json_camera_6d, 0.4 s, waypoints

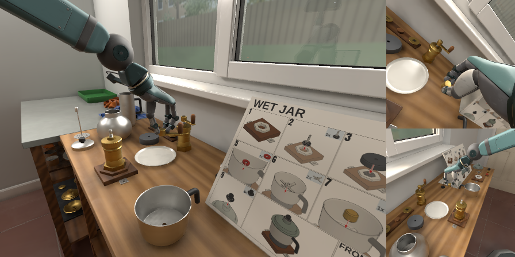R -92 0 565, -2 93 36, 80 -20 57, 13, tips 15 31 124, 24 59 126, 7 60 125. Base. Camera 1152, 2 -93 -36
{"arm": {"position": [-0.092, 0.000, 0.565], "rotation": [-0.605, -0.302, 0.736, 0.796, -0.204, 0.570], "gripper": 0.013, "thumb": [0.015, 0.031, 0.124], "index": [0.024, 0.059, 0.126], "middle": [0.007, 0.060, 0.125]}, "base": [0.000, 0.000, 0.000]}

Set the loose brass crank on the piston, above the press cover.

{"arm": {"position": [-0.190, -0.023, 0.556], "rotation": [-0.687, -0.282, 0.670, 0.726, -0.227, 0.649], "gripper": 0.000, "thumb": [0.019, 0.051, 0.118], "index": [0.022, 0.046, 0.121], "middle": [0.006, 0.053, 0.122]}, "base": [0.000, 0.000, 0.000]}
